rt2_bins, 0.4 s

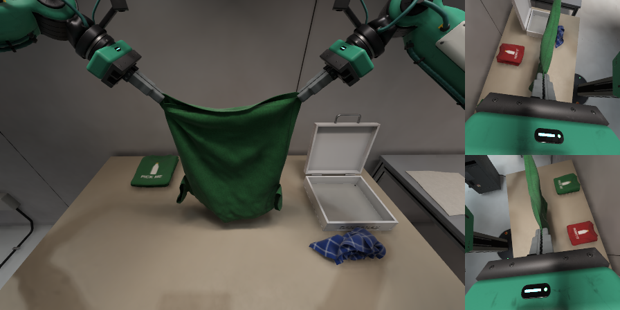R 562 -164 1347, 6 67 -74, 100 -5 4, 2. L 558 173 1345, 8 -67 -74, -100 -6 -5, 2. Base. Head 0 38. Camera 142 1 1497, 79 0 -62, 0 -100 0

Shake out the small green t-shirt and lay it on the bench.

0 128 127 128 128 128 128 255 128 127 128 128 128 128 247 128 128 128 128 128
